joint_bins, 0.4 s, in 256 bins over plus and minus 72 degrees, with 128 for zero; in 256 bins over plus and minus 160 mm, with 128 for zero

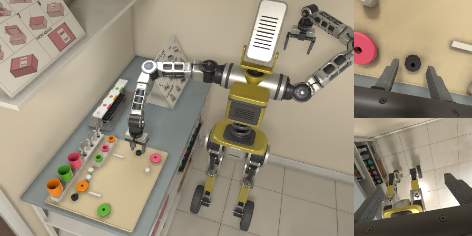R joints 145 40 -112 101 -48 98 -124, 366 -171 415, 0 0 -100, 0 -100 0, 110. L joints 104 101 98 90 -87 -69 -9, -289 477 42, 1 0 -100, -4 100 0, 50. Torso joints 426. Base. Camera -1166 -34 1250, 68 23 -70, 34 -94 2

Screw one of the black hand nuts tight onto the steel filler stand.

128 128 128 128 128 128 128 255 131 130 130 125 128 133 128 117 128 128 128 128
